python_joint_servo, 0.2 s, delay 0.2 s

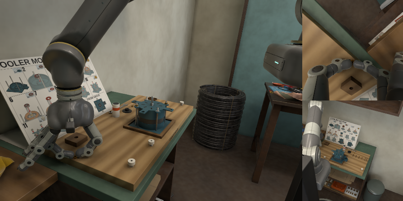R joints -18 65 8 79 -22 43 -16, 639 251 31, 0 0 -100, 82 58 0, 3, tips 0 -14 159, 30 120 161, 0 12 161, -30 124 158. Torso joints 884. Camera 305 635 379, 28 -90 -34, -95 -32 6
arm.servo_j([-0.321, 1.130, 0.132, 1.381, -0.391, 0.747, -0.272])
arm.gripper.move(0.003)
arm.move_thumb(0.000, -0.014, 0.159)
arm.move_index(0.030, 0.120, 0.161)
arm.move_middle(0.000, 0.012, 0.161)
arm.move_ring(-0.030, 0.124, 0.158)
torso.move(0.884)

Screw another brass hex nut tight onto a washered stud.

arm.servo_j([-0.288, 1.039, 0.155, 1.475, -0.415, 0.748, -0.349])
arm.gripper.move(0.000)
arm.move_thumb(0.000, -0.010, 0.157)
arm.move_index(0.030, 0.117, 0.164)
arm.move_middle(0.000, 0.007, 0.159)
arm.move_ring(-0.030, 0.115, 0.165)
